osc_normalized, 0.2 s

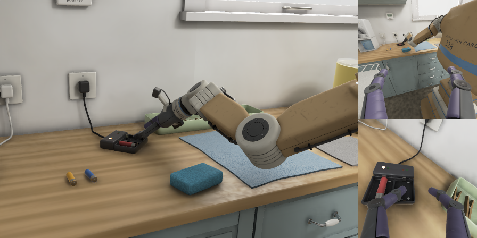R 319 -863 36, 42 -70 -57, -75 -63 22, 48, tips 0 -32 146, 0 32 147. L 313 101 218, -22 -95 -23, -97 23 -1, 126, tips 0 75 146, 0 -74 147. Camera 739 160 411, -44 -85 -29, -89 45 4

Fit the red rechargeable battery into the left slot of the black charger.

[0.008, 0.005, -0.030, 0.000, 0.000, 0.000, 0.24, 0.000, 0.000, 0.000, 0.000, 0.000, 0.000, 0.000, 0.000, 0.000, 0.000, 0.000, 0.000, -1.00, 0.000, 0.000, 0.000, 0.000, 0.000, 0.000]
